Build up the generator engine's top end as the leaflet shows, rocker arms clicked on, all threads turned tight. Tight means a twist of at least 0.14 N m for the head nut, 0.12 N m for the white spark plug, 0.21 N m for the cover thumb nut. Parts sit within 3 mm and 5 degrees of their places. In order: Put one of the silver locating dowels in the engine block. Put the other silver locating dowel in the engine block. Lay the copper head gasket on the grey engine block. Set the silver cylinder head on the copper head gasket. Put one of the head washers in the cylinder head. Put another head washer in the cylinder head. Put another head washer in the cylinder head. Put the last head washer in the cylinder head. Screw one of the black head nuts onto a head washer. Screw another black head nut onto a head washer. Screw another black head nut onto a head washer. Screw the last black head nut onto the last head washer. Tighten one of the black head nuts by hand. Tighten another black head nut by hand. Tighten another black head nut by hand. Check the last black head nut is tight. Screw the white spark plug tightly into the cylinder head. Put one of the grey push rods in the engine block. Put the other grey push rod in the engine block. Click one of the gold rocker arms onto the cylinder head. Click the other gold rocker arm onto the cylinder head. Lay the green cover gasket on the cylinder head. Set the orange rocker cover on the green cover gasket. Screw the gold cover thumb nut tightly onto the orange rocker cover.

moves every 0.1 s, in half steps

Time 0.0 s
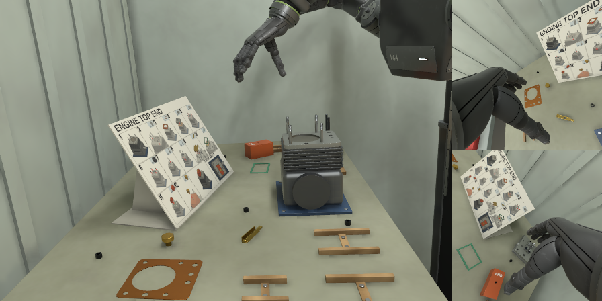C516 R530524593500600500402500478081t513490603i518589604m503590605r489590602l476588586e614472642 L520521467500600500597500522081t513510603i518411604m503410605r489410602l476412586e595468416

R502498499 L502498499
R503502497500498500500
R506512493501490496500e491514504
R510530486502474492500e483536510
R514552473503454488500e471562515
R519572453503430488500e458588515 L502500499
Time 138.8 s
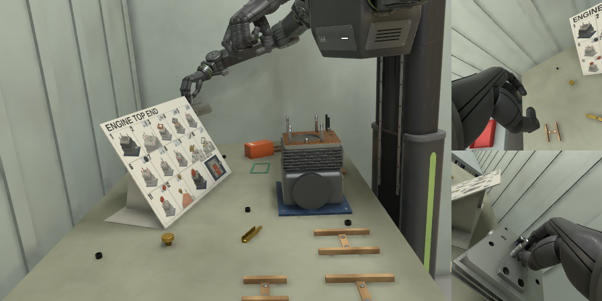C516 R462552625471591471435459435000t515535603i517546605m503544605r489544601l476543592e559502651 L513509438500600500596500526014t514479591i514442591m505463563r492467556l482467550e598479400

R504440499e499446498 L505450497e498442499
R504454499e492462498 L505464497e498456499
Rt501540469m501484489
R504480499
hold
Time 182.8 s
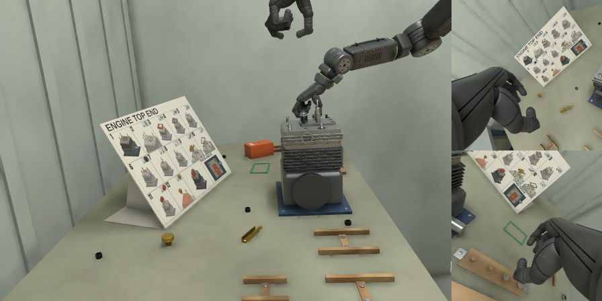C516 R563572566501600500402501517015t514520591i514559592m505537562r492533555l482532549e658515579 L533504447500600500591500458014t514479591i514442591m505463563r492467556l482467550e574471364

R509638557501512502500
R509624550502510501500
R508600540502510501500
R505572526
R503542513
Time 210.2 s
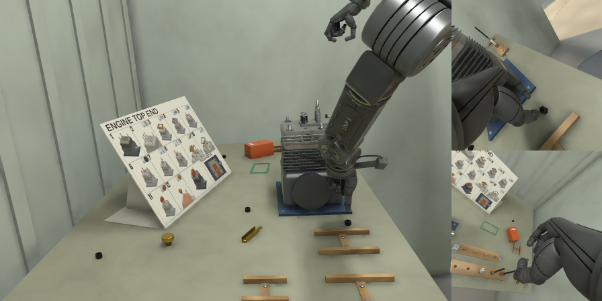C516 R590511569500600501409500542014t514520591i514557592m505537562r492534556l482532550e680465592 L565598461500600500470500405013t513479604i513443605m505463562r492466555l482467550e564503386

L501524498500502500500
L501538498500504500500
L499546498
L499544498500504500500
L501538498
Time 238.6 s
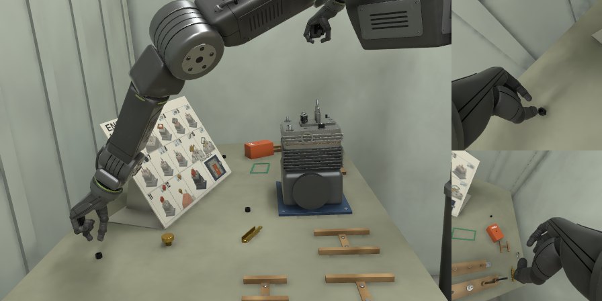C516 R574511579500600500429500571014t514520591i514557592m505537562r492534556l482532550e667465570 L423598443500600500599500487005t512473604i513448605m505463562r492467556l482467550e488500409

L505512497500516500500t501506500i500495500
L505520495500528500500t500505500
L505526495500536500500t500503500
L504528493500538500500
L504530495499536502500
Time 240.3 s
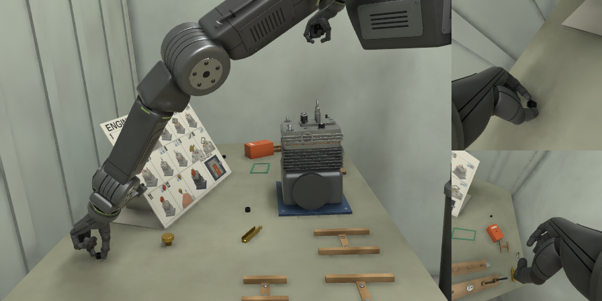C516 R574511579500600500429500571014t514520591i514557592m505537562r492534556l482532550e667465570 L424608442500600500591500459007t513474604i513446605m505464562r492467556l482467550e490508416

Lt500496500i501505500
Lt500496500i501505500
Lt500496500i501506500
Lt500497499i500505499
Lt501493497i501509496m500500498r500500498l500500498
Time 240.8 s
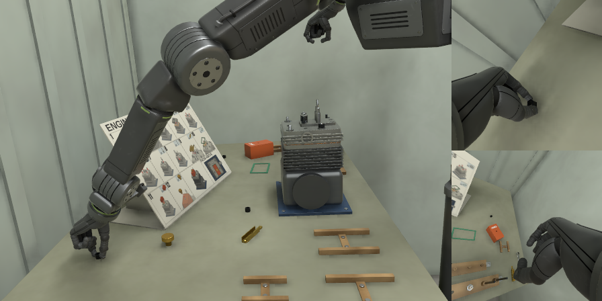C516 R575511579500600500429500571014t514520591i514557592m505537562r492534556l482532550e667465570 L424608442500600500591500459003t513472605i513449606m505464562r492467556l482467550e490508416

Lt501491497i501509496m500500497l501500498
Lt501489497i502510497r500500497
Li501509498m500500497l501500498
Lr500500498
Lm500500497r500500498l500500498
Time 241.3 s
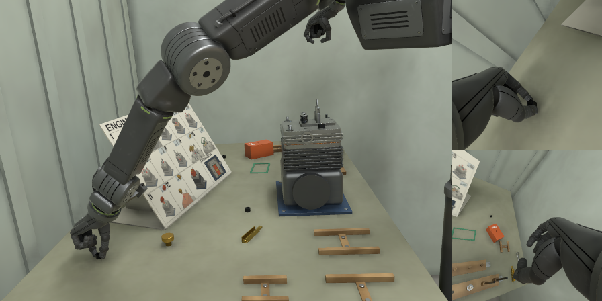C516 R575511579500600500429500571014t514520591i514557592m505537562r492534556l482532550e667465570 L424608442500600500591500459002t513472605i513451606m505463558r492467552l483467547e490508416

hold
Lm500500497r500500498l500500498
hold
L502496499m500500498r500500498l500499498
L502484499
L506468502500502500500m500499498r500499498l500499498
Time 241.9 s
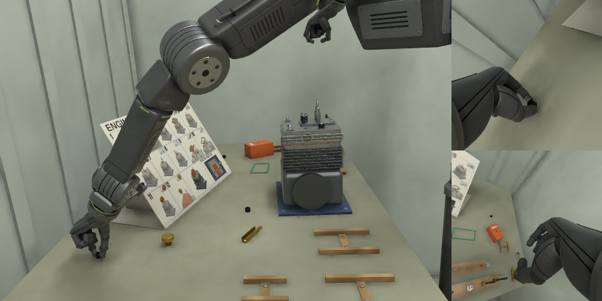C516 R574511579500600500429500571014t514520591i514557592m505537562r492534556l482532550e667465570 L424607442500600500591500459002t513471605i513450606m505463554r492467549l482466544e490507415

L521448508500510500500
L537428517502518501500
L559408527502530501500
L573388537502538501500i502510496r500499499l500499500e492398425
L583376544500544500500e496390432
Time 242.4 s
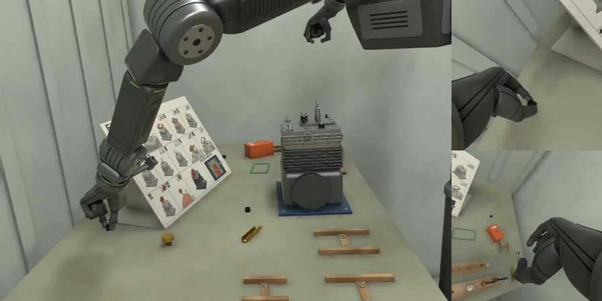C516 R574511579500600500429500571014t514520591i514557592m505537562r492534556l482532550e667465570 L432590447499600500583501444003t513471605i513451606m505462553r492466547l482465543e488494401

L590372544501546498500e506398433
L594374543501546498500e520422429
L596374543501546496500r499499500e534444422
L595372545501548496500
L595372547501548498500
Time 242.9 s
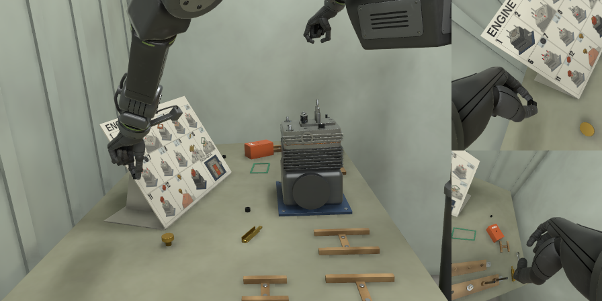C516 R574511579500600500429500571014t514520591i514557592m505537562r492534556l482532550e667465570 L449565456499600500563500422003t513471605i514451605m505462553r491465547l482465543e493478387

L598374550501552498500
L604382552501554498500
L612400558501560498500
L625422564501566498500
L635448569501572498500
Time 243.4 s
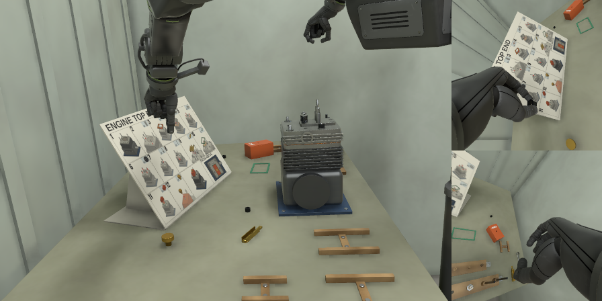C516 R574511579500600500429500571014t514520591i514557592m505537562r492534556l482532550e667465570 L467546466499600500533500406003t513471605i514451605m505462553r491465547l481465543e498475379

L640472572501576498500
L644486573501578498500
L645496576501578498500
L647498576501578498500e447496587
L647500576501576498500e445496607
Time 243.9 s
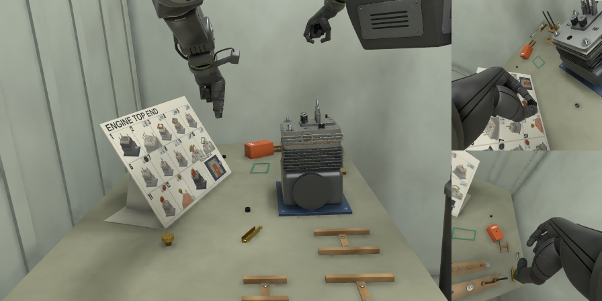C516 R574511579500600500429500571014t514520591i514557592m505537562r492534556l482532550e667465570 L497542483499600500476500403003t513471605i514451605m505462553r491465547l481465543e491475389

L647498574501576498500e447496622
L646500574501576498500e451496638
L646500574501578498500e458496652
L646500574501578498500
L647500574501578498500
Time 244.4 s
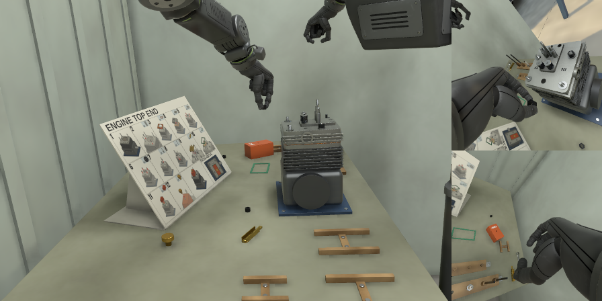C516 R574511579500600500429500571014t514520591i514557592m505537562r492534556l482532550e667465570 L525542498499600500431499428003t513471605i514451605m505462553r491465547l481465543e481474415

L647498574501576498500
L647498574501576498500t502490497i501509497
L644500571501574498500e535518682
L628504563501566498500
L608510553501554498500
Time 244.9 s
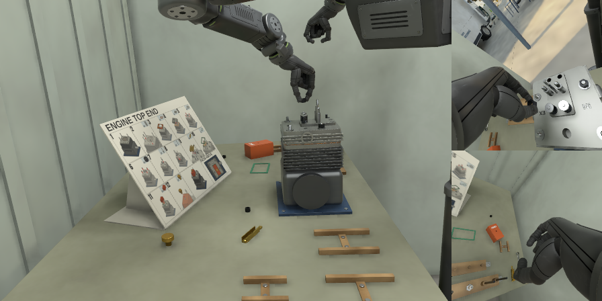C516 R575511580500600500429500571014t514520591i514557592m505537562r492534556l482532550e667465570 L552543513499600499405499470003t513471605i513450605m505462553r491465547l481465543e484477451

L573522535501538498500
L545530519502522499500
L519526505
hold
hold
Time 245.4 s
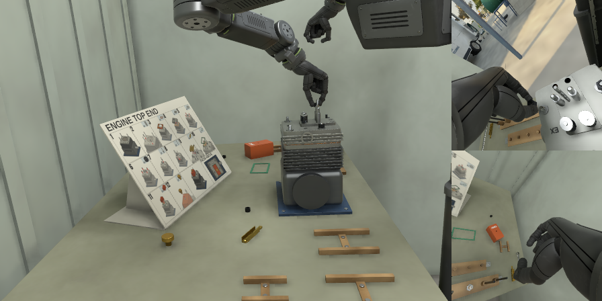C516 R575511579500600500429500571014t514520591i514557592m505537562r492534556l482532550e667465570 L559547517500600500402500483003t514471605i513450605m505462553r491465547l481465543e489482462

hold
hold
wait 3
L499498496
hold
L499498496
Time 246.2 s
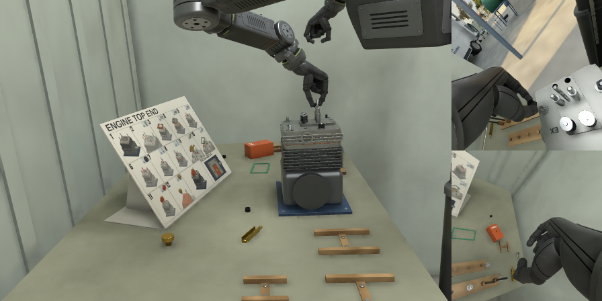C516 R575511580500600500429500571014t514520591i514557592m505537562r492534556l482532550e667465570 L559547517500600500402500482003t514471605i513450605m505462553r491465547l481465543e489482462

hold
hold
L499510496
L499520496500502500500
L499526496
L501526496
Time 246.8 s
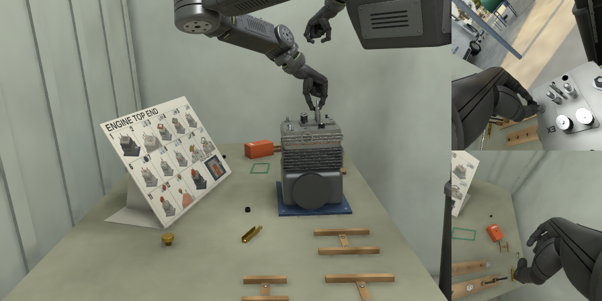C516 R575511580500600500429500571014t514520591i514557592m505537562r492534556l482532550e667465570 L559550517500600500401500483003t514471605i513450605m505462553r491465547l481465543e489483462

L501522496
L501520496
L499518496
L499516496
hold
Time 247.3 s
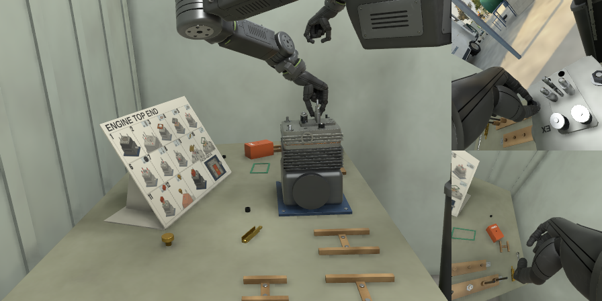C516 R575511580500600500429500571014t514520591i514557592m505537562r492534556l482532550e667465570 L559554516500600500401500483003t513471605i513450605m505462553r491465547l481465543e490486462

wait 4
Lt500495499i501505499
Lt500501500i500501500
Li500499500
Lt500502500i500499500
L501500498i500499500
hold
hold
hold
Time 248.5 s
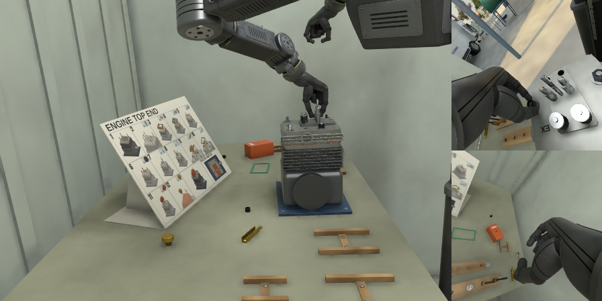C516 R575511580500600500429500571014t514520591i514557592m505537562r492534556l482532550e667465570 L559555517500600500401500483006t513473605i513448606m505462553r491465547l481465543e490487462

Lm500500502r500500501l500500501
Lm500501504l500502502
Lm500503505r500501505l501502505
Li500500499m500500504r500501503l500501503
Lm500500504
Lm500499504r500500502l500500501
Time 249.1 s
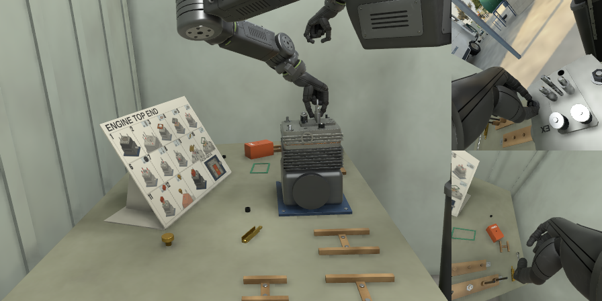C516 R575511580500600500429500571014t514520591i514557592m505537562r492534556l482532550e667465570 L559555517500600500401500483005t513473605i513448605m505463558r491466551l481466547e490487462

Lm500500504
L495500495m500500502l501500501
L488504492500498500500m500500501r500500502l501500501
L482506483l500500501e492496485
L484506469l500500501
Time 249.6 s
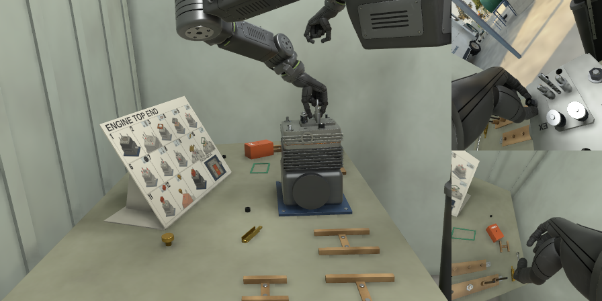C516 R575511580500600500429500571014t514520591i514557592m505537562r492534556l482532550e667465570 L558555516500600500402500483007t513473605i513445606m505464562r491466554l482467549e489487461

L503504468t499500500i500504500r500500501l500500501
L529502479i500507499
L540500499
L528498520i500501500r500501501
L511498536i500499500
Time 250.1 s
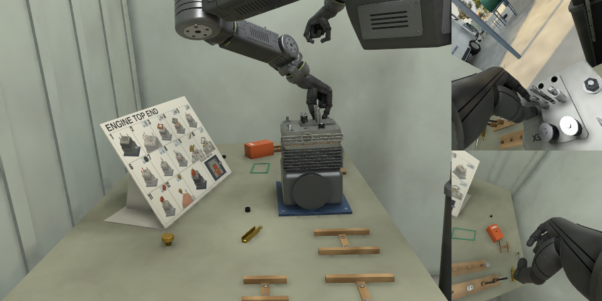C516 R575511579500600500429500571014t514520591i514557592m505537562r492534556l482532550e667465570 L561556514500600500402500483005t512474605i513449605m505463562r491466555l482467550e490486462

L502498544
L487498538
L464498523t494495498
L460498501t494492498
L473500476t498496499e485496473
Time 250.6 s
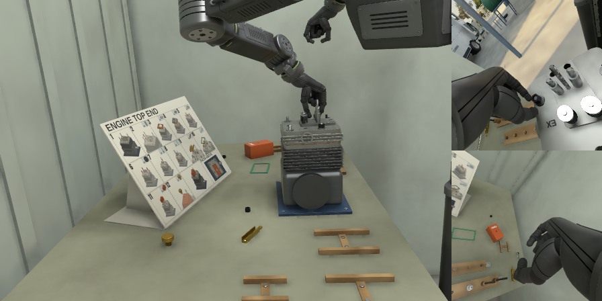C516 R575511580500600500429500571014t514520591i514557592m505537562r492534556l482532550e667465570 L558556520500600500402500482005t512474604i513448605m505463562r491467556l482467550e491488463

L493500457t501499500e483488472
L500498448t501501500
L513500452
L535498470i501507499l501501501
L540500497i501507499
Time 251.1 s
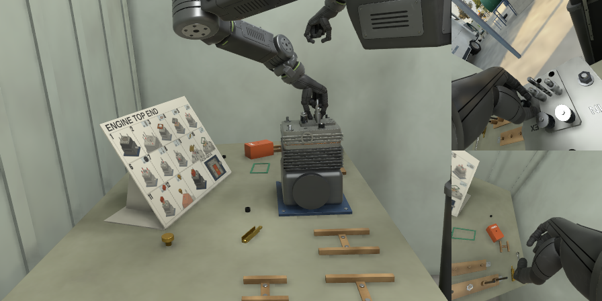C516 R575511579500600500429500571014t514520591i514557592m505537562r492534556l482532550e667465570 L559556512500600500402500482006t512473604i513447606m505463562r491467556l482467550e488486460

L527500522i500502500
L508500538i500499500
L500498544
L485498537
L465498521t493496500
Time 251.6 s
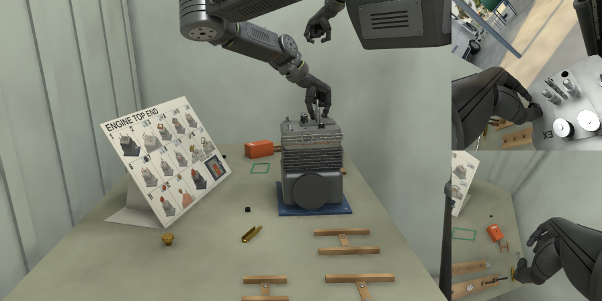C516 R575511579500600500429500571014t514520591i514557592m505537562r492534556l482532550e667465570 L561556518500600500402500482011t517480605i513448605m505463562r491467556l482468551e491487465

L460498501t493492499
L476500475t498496499e485496473
L493498459t501499500e484488475
L500498448
L513500454t501501500
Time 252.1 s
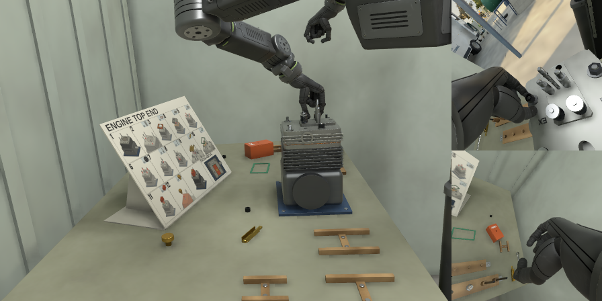C516 R575511580500600500429500571014t514520591i514557592m505537562r492534556l482532550e667465570 L557556516500600500402500482008t512473604i512442606m505463562r491467556l482468551e489486460

L535500470i501508499
L540500497
L527500522i500502499
L508498538i500499500
L500498544
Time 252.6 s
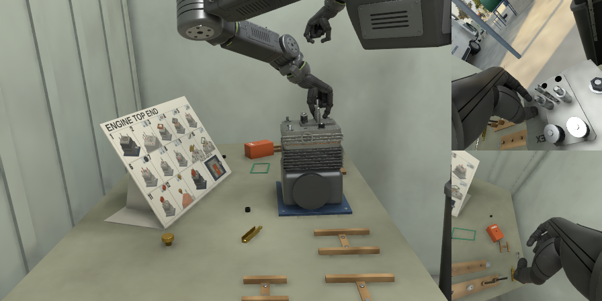C516 R575511579500600500429500571014t514520591i514557592m505537562r492534556l482532550e667465570 L562556514500600500402500482004t513473604i513449605m505463562r491467556l482468551e491487463

L485498537
L463498523t492498500
L460500503t490494499
L475500477t496496499e485496473
L493498459t500499500e486492475
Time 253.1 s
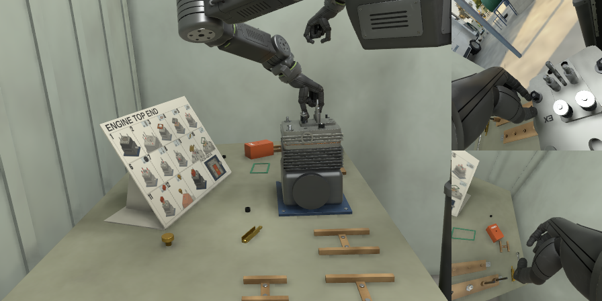C516 R575512580500600500429500571014t514520591i514557592m505537562r492534556l482532550e667465570 L557556519500600500402500482005t511473604i513448606m505463562r491467556l482468551e490488462

L500498448e485490473
L513500452t502501500i501504499e492494485
L535500470i501509498e504496509
L540500497i501507498
L527500522i500502500
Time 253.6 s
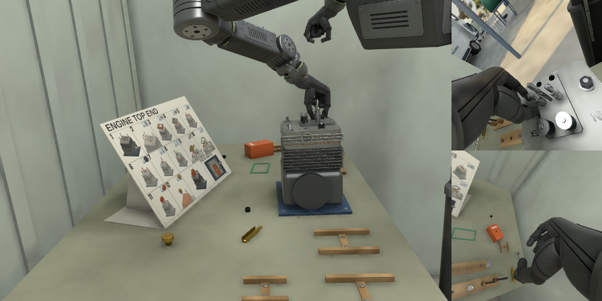C516 R574511579500600500429500571014t514520591i514557592m505537562r492534556l482532550e667465570 L560556512500600500402500482005t513474604i513449605m505463562r491467556l482468551e489486461

L510498538i500499500
L500498544
L486498536t497499500i500499500
L463498521t492497500
L460498501t491493499
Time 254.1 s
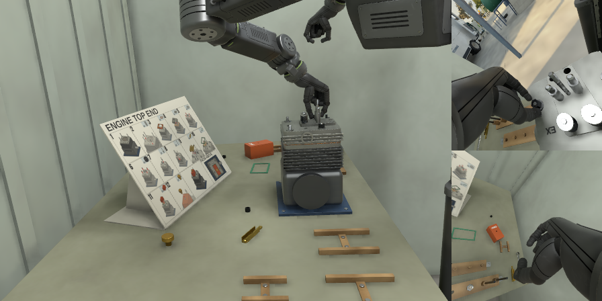C516 R574511579500600500429500571014t514520591i514557592m505537562r492534556l482532550e667465570 L560556519500600500402500482008t514476605i513448605m505463562r491467556l482468551e491488465

L475500477t497496499
L493500459t500499499
L500500448t502500500e485492473
L513500452e491488487
L533500470i501508499
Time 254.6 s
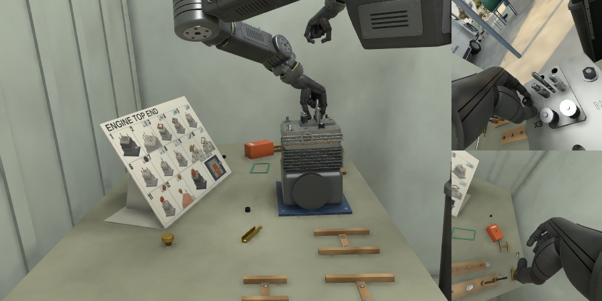C516 R575511580500600500429500571014t514520591i514557592m505537562r492534556l482532550e667465570 L557556514500600500402500482007t512473604i513444606m505463562r491467556l482468551e488487459

L540498497i500507499
L527498522i500502500
L510498538i500499500
L500498544
L485498537i500499500
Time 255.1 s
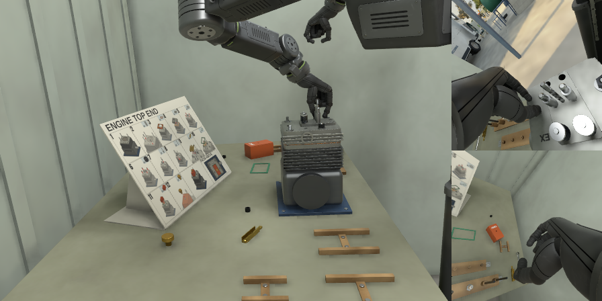C516 R575511579500600500429500571014t514520591i514557592m505537562r492534556l482532550e667465570 L562556517500600499402500482007t520476605i513448605m505463562r491467556l482468551e491487464

L463500523t491498499
L456500510t490494498
L465500499t496496499
Lt500499500
hold
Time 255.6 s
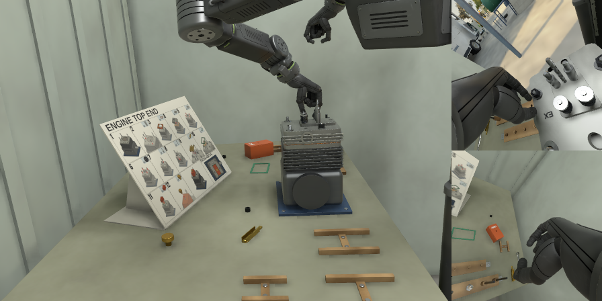C516 R575511580500600500429500571014t514520591i514557592m505537562r492534556l482532550e667465570 L555556520500600500402500482005t511473604i513448605m505463562r491467556l482468551e490488462

Lt502501500
hold
hold
L507500483
L512500466
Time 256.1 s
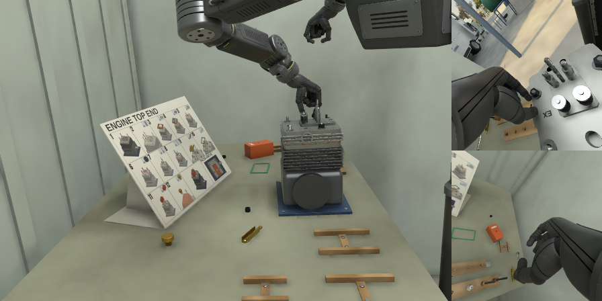C516 R575511580500600500429500571014t514520591i514557592m505537562r492534556l482532550e667465570 L555556519500600500402500482005t513474604i513448605m505463562r491467556l482468551e490488462

L511498453
L510500449e489492480
L530500452e498492499
L542498476i501508499
L535498508i501504499
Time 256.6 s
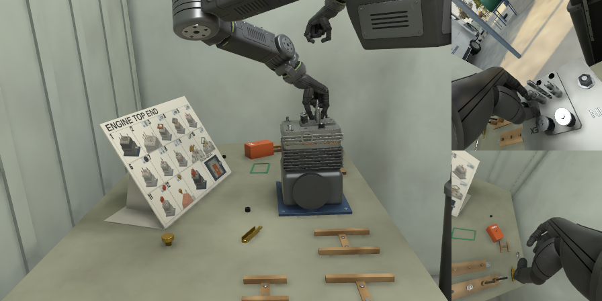C516 R575511579500600501429500571014t514520591i514557592m505537562r492534556l482532550e667465570 L559556512500600500402500482006t513474604i513448605m505463562r491467556l482468551e489486460

L518500532i500501500
L504500545i500499500
L496500545
L475498530t494498500
L457498513t490495500
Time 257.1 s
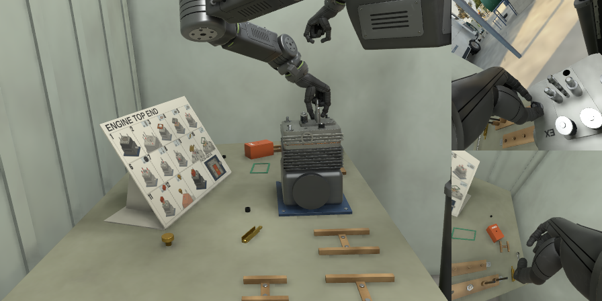C516 R574511579500600500429500571014t514520591i514557592m505537562r492534556l482532550e667465570 L560556519500600500402500482010t517479605i513448605m505463562r491467556l482468551e492488465

L466500488t492493499
L484500467t498498500
L499498452t501500500e485492473
L504500447e486490475
L524500459i501507499e497492497
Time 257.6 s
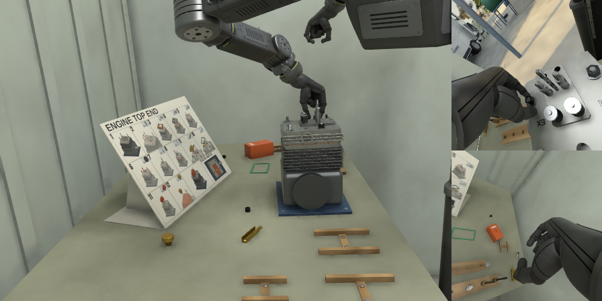C516 R575511580500600500429500571014t514520591i514557592m505537562r492534556l482532550e667465570 L557556515500600500402500482008t512473605i512442606m505463562r491467556l482468551e489487460

L540500482i501509499e511498522
L535498510i500504499e518502534
L516498531i500500499e518504532
L503498542i500498500
L496498543
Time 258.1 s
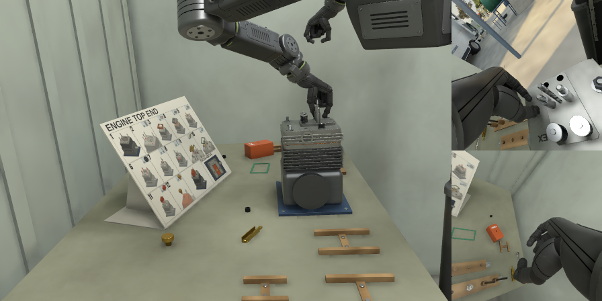C516 R575511580500600500429500571014t514520591i514557592m505537562r492534556l482532550e667465570 L562556516500600499402500482006t518474605i513449605m505463562r491467556l482468551e491487464

L475500530
L456500515t490496499
L465500492t490493498
L484500469t498498499
L499498452t501500500
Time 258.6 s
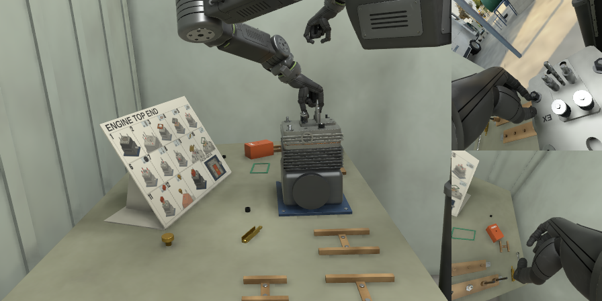C516 R575512580500600500429500571014t514520591i514557592m505537562r492534556l482532550e667465570 L556556519500600500402500482005t511472604i513446606m505463562r491467556l482468551e490488462

L506498448
L524500459i501507499
L540500482i501509498e512498524
L535500510i500504499e517496536
L519500530i500501500
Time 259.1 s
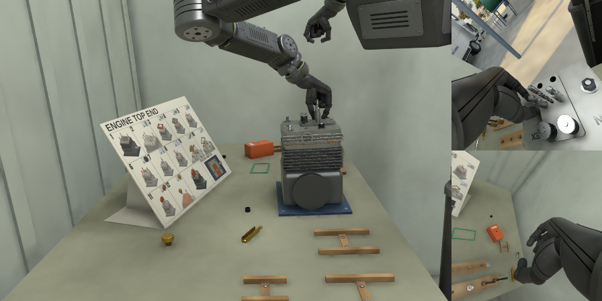C516 R574511579500600500429500571014t514520591i514557592m505537562r492534556l482532550e667465570 L561556513500600500402500482005t512474605i513449605m505463562r491467556l482468551e490487462

L505498543i500499501
L496498543
L475498528i500499500
L457498513t491494499
L465500490t492493498
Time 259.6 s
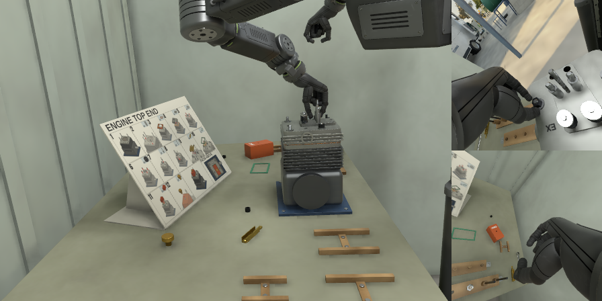C516 R575511579500600500429500571014t514520591i514557592m505537562r492534556l482532550e667465570 L559556519500600500402500482007t513475605i513448605m505463562r491467556l482468551e491488464

L485500471t499498499
L500498469t501500500
L503498476
Li501505499
Li501508498
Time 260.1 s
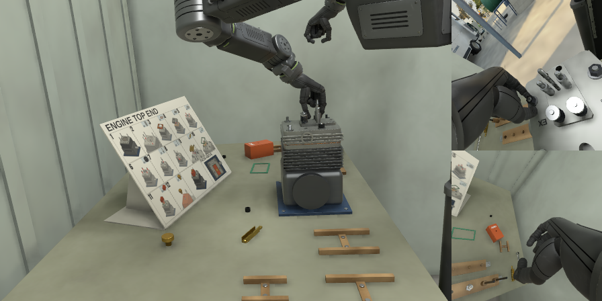C516 R575511580500600500429500571014t514520591i514557592m505537562r492534556l482532550e667465570 L557556516500600500402500482008t512473604i512441606m505463562r491467556l482468551e489487461

Li501510498
Li501510498
Li502511498
Li502512497
L497498497i502513497
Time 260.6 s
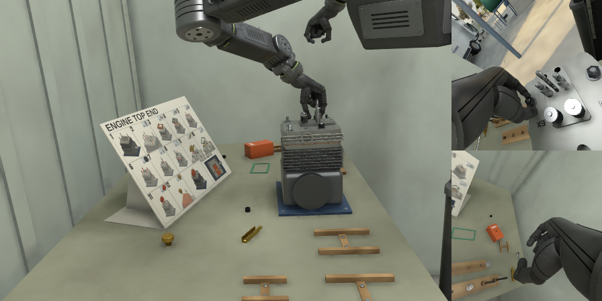C516 R575511580500600500429500571014t514520591i514557592m505537562r492534556l482532550e667465570 L557556516500600500402500482008t512473604i513443606m505463562r491467556l482468551e489488460

L497484495i502514497
L495466495i502515496
L495438496e492462498
L493418496i501512496e488448492
L486416484500504500500i499497501
